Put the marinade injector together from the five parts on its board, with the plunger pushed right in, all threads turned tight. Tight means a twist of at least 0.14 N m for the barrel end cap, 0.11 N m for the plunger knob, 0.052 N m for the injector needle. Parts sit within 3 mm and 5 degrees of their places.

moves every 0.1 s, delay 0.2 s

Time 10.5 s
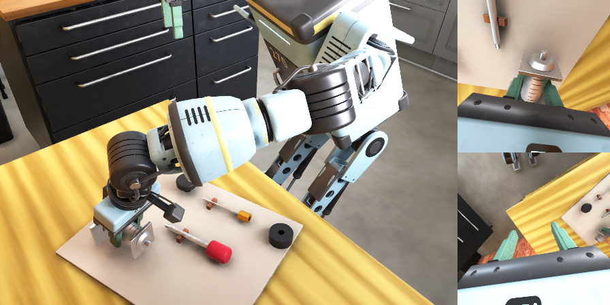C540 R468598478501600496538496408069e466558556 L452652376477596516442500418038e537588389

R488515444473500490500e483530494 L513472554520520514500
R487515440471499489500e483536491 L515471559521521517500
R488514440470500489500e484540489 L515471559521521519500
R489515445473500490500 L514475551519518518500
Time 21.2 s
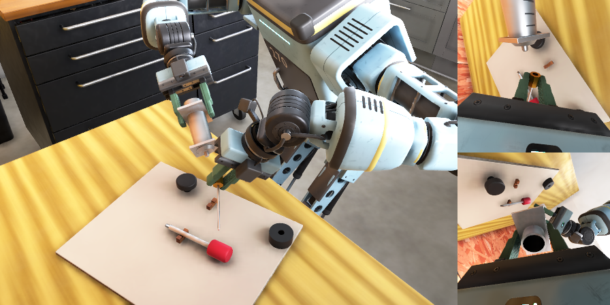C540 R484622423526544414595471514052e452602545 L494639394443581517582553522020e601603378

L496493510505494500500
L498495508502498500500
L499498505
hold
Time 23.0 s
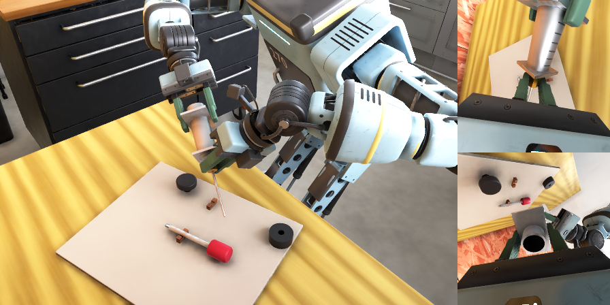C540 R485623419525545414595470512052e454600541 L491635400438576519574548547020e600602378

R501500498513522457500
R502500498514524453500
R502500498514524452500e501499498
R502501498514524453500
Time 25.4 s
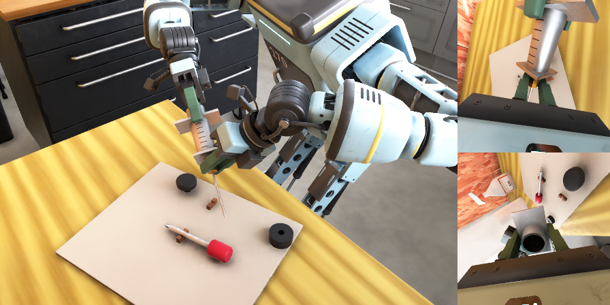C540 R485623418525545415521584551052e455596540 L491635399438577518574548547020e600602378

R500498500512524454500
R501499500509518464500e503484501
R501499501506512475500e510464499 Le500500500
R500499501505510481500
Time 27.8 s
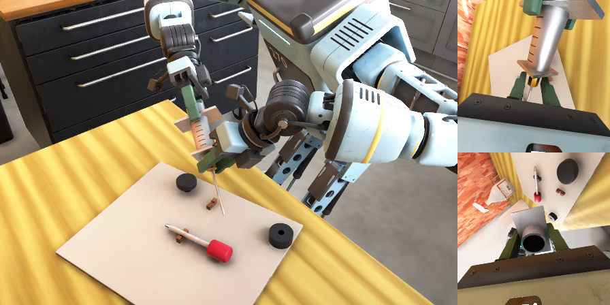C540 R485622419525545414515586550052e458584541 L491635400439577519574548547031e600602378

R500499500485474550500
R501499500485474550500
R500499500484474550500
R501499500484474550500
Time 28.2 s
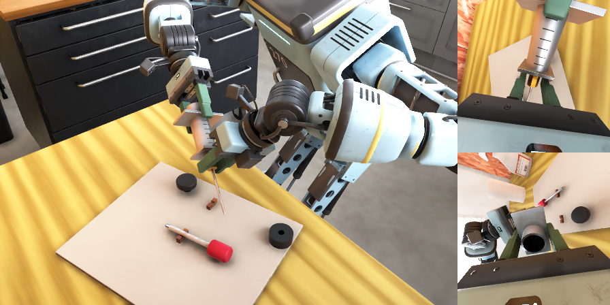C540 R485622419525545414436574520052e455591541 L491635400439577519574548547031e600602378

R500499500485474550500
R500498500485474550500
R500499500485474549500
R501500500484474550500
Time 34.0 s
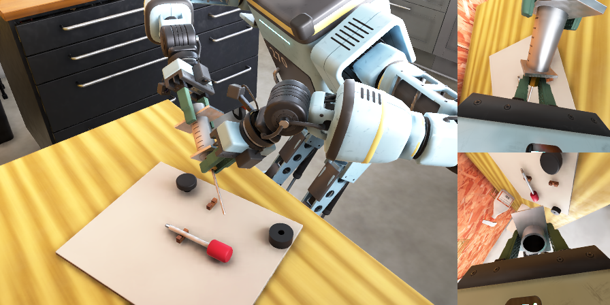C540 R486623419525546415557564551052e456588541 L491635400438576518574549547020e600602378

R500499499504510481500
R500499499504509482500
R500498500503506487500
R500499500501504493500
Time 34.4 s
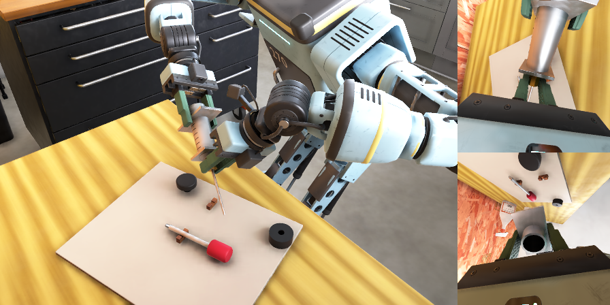C540 R486623419525546414580541545052e457586540 L491635400438576518574549546020e600602378

R500499500500502497500
hold
hold
L500500500500499500511
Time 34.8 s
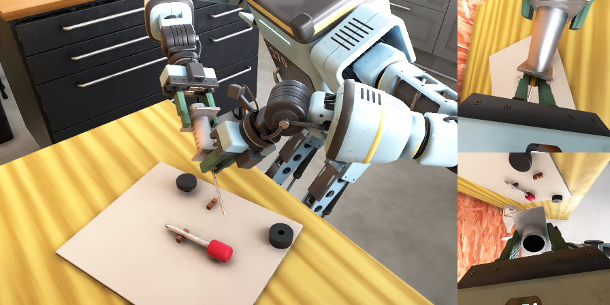C540 R486622419525546415585531541052e458584540 L491635400438576519574549546020e600602378

hold
hold
hold
R500499500498499502500
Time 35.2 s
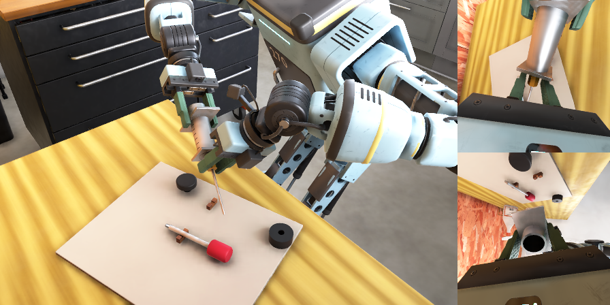C540 R486622419525545414586531541052e458585540 L491635400438576518574549547031e600602378

R500499500495493513500
R499499500492487526500
R499499500489481537500
R500499500486476546500
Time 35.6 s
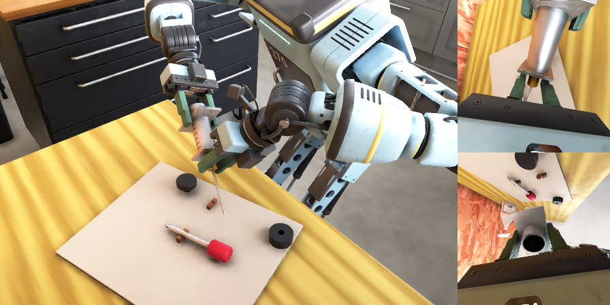C540 R486622418525545414577545546052e457585540 L491635400438576518574549547031e600602378

R500500501484475549500
R500499500484475549500
R500498500485475549500
R500499500486476547500
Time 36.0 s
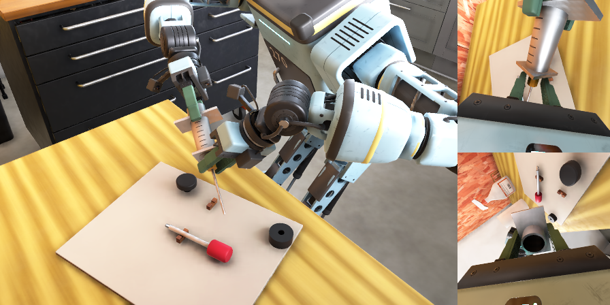C540 R485623419524545414511587548052e456591541 L491635400438576518574549547031e600602378

R500499500488480538500
R500500500491486527500
R500499500495492514500
R500499500498497504500
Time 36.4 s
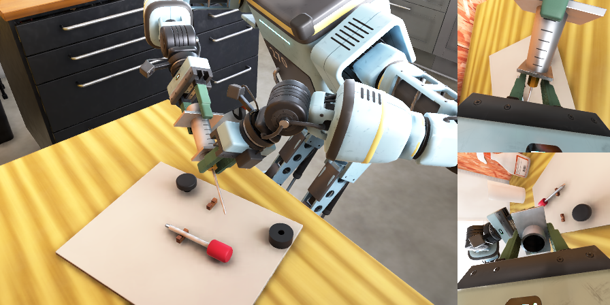C540 R485623418525545414444579525052e455595541 L491635400438576518574549547031e600602378

R500499500
hold
L500500500500500500482
hold
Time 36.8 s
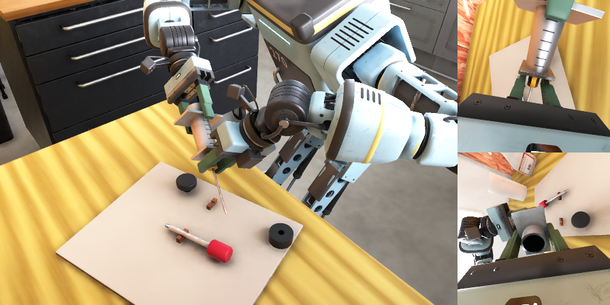C540 R485622418525544414437575520052e455596541 L491635400438576518574549547031e600602378

hold
hold
R500499500500502498500
R500499500503507488500e501492501 L500500501500500500492
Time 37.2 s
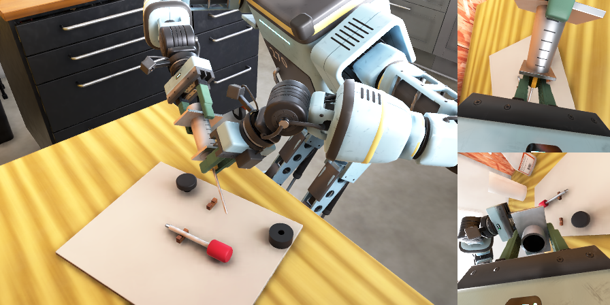C540 R486622418525545414437575520052e455596541 L491635400438576518574549547019e600602378

R500499500506511478500
R500499500506512477500
R499499500505511480500
R500500500499498503500 L500500500
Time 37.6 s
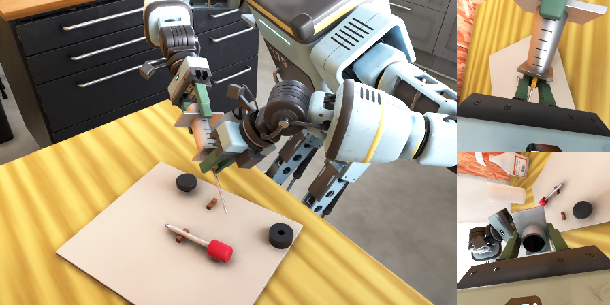C540 R486622419525545414457585531052e455594541 L491635400438577518574548547020e600602378

hold
L500500500500500500500
hold
hold
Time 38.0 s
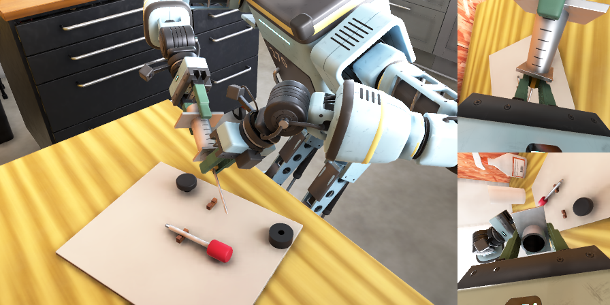C540 R486623418526544414458585531052e455595541 L491635400438576518573548547019e600602378

R500500500502503495500
R500500500503506491500
R500500500503507490500
R499500500503507491500
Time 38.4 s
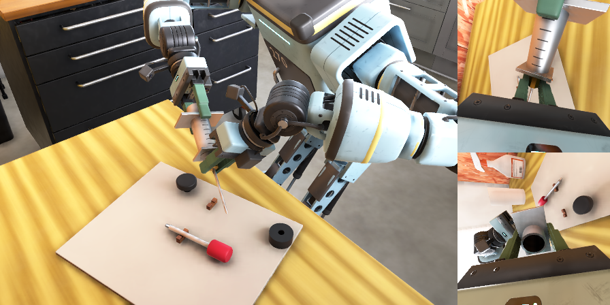C540 R486622419525545414463587534052e455594541 L491635400439577519574548547019e600602378

R499500500502505494500
hold
hold
hold
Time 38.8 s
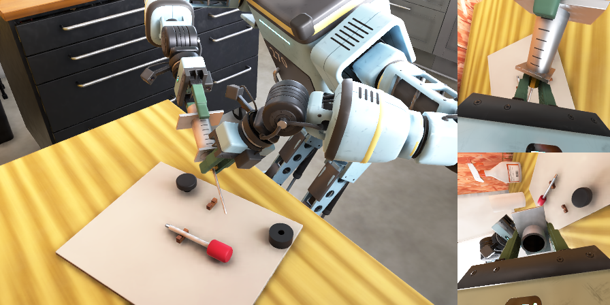C540 R486623419524545414475589539052e455592541 L491635400439577519575547547020e600601378

hold
R498499499
R497500499
hold
R498500499 L501499500
hold
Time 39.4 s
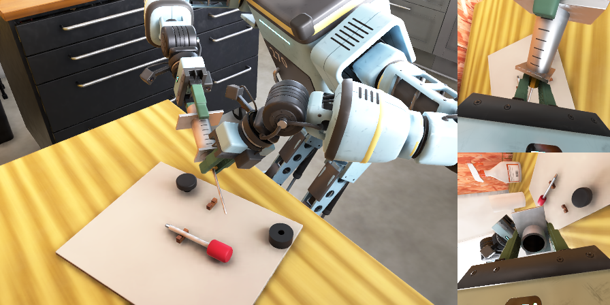C540 R486623419524545414475589539052e455593541 L491635400439577518574547547020e600601378

hold
L500499501500500501540
L500499501500500501540
L501499500500500501540
L501500499500500501540
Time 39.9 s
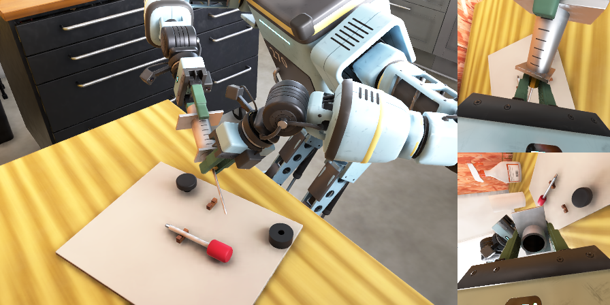C540 R485623419524545414475589539052e455593541 L491635400439577519574548547027e600601378

L500500500500500500539
hold
hold
hold
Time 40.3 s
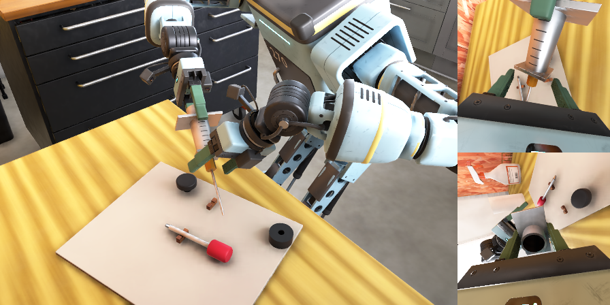C540 R485623418523545414475588540052e455592541 L491635400438577519574548547084e600602378

R500499500499499501500 L500499502
R500499500498498503500 L498497507
R500499501498497506500 L497494511
R500499501497496508500 L496493514
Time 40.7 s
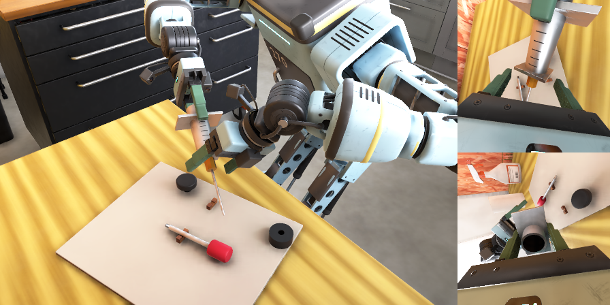C540 R485623418523545414474588539052e455592541 L491635400439577519574548547087e600602378

R500498500497496509500 L495492516
R500499500497495509500 L495492518
R500499500496495509500 L495491518500501501500
R500499500496495510500 L494491518
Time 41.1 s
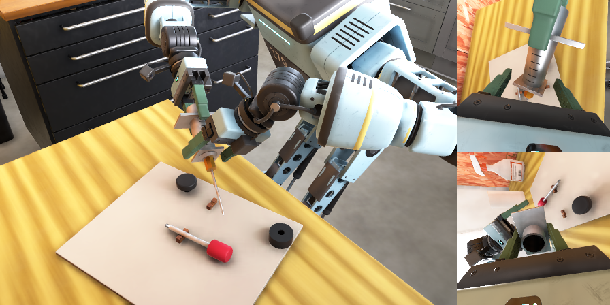C540 R485623418523545414461585534052e455593541 L489631407439577518574548547087e597597378

R500499500496495510500 L495491518
R500499500497495509500 L496492517501500500500
R500499500497496507500 L496493515
R500499500497497506500 L496494512
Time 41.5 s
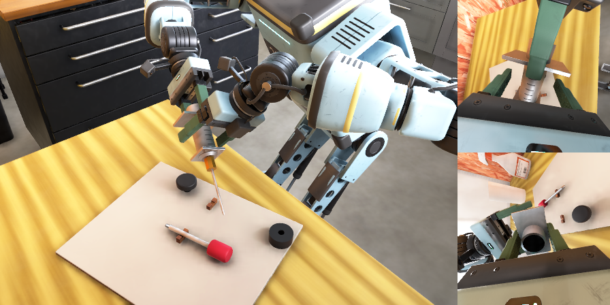C540 R485623418523544413446580526052e455593541 L486628415438576519574549546087e593591378

R500500501498498505500 L497496508
hold
R500499500 L500500501
hold
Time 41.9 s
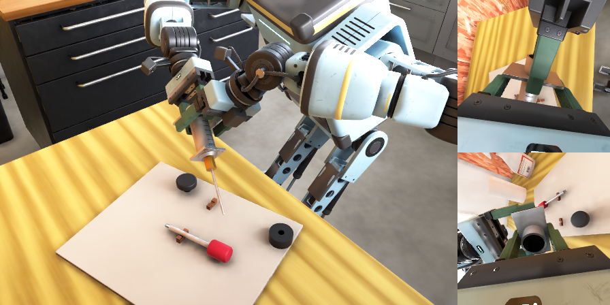C540 R485623418523544413438575522052e455594541 L485625419438576519574548547087e590586378

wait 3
R501499501
hold
hold
R500499500
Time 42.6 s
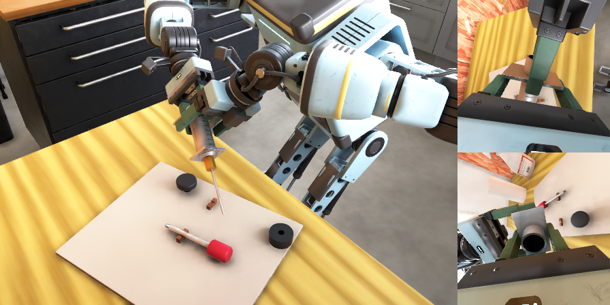C540 R485623418523544413438576522052e455594541 L485625419438576519574548547087e590586378

hold
L500500500500500500460
L500500500500500500460
L500500500500500500460
L500500500500500500460
L500500500500500500460
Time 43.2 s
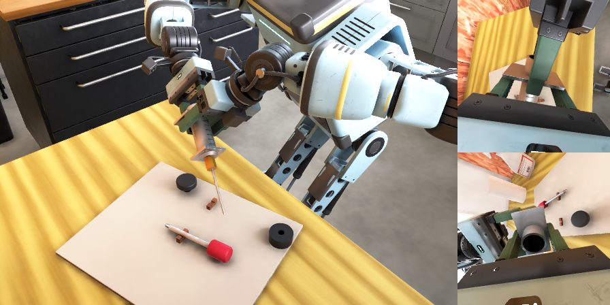C540 R485623418523544413438576522052e455593541 L485626419438576519574548547064e590586378

L501500500500500500460
L501500501500500500490
L501500501500500500490
L501500501500501500490
hold
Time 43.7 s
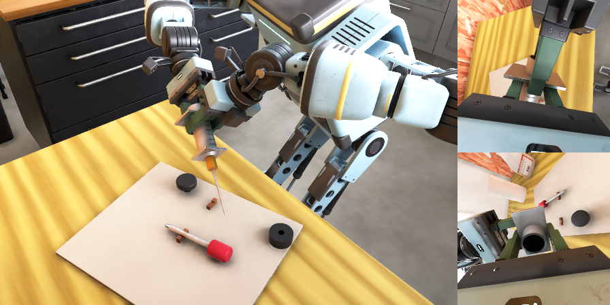C540 R486623419523544413438575522052e455593541 L485625419438576519574548547039e590586378

hold
L501500501500500500500
hold
hold
hold
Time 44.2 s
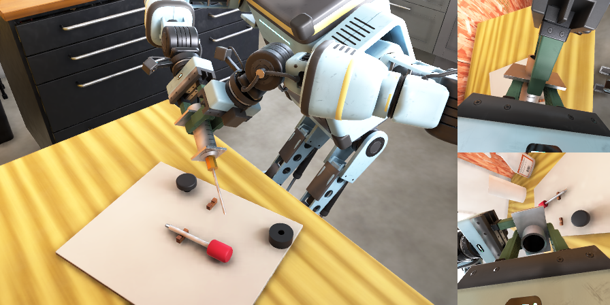C540 R486623419523544413438575522052e455593541 L485625419438576519574549547039e590586378

B500503506
B501510517
B501517529
B501522539
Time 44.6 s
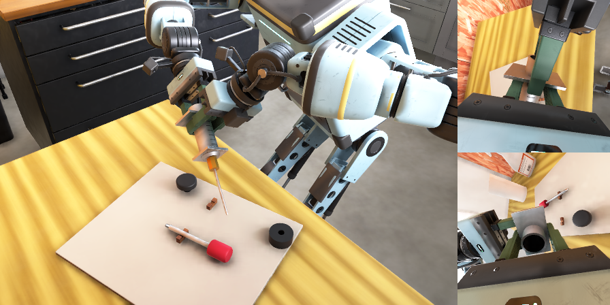C540 R487623417525544414438576521052e455593540 L486625418438576518573549548039e591586378

B501527547
B501531554
B501533558
B501533560
